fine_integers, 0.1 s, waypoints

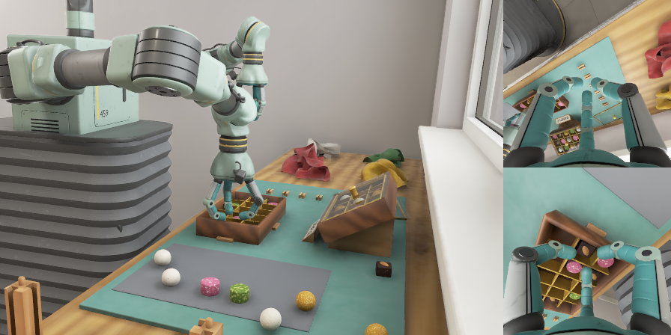R 424 -73 51, 0 0 -100, -100 8 0, 34, tips 0 -26 132, 22 12 133, -21 11 133. L 362 347 230, 1 0 -100, 8 100 0, 15, tips 0 15 147, 14 -8 147, -13 -8 147. Base. Camera 676 -999 384, -22 95 -22, 97 23 4
42398,-7343,5117,21316,-23047,34,3393,0,-2635,13241,2162,1195,13280,-2093,1142,13269,36237,34669,22981,1284,31329,-54,1500,0,1532,14684,1362,-781,14669,-1336,-783,14710,0,0,0

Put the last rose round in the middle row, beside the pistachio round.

42395,-7385,5111,21228,-23149,38,3872,0,-2763,13235,2402,1343,13276,-2419,1287,13266,36258,34641,23034,1283,31331,-40,1582,0,1612,14682,1283,-724,14672,-1261,-728,14715,16,62,4
